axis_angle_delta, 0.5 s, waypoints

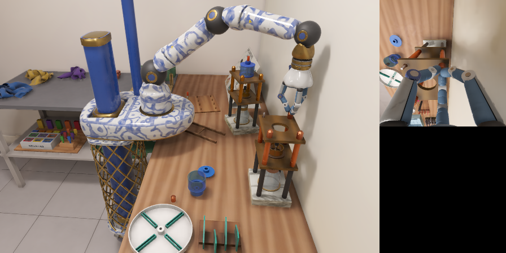R 583 -225 328, 1 -2 -100, 85 -52 2, 3, tips 0 -12 146, 4 1 141, -11 6 146. Base. Camera 287 -1049 762, -6 85 -53, 100 7 -1

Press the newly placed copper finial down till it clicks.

position: 0.0 -0.1 -1.7; rotation: 0.57 0.82 -0.11 0.9; gripper: 0.0; thumb: 0.0 0.6 -0.3; index: 0.2 0.2 0.3; middle: 0.6 -0.3 -0.3
base: 0.0 0.0 0.0
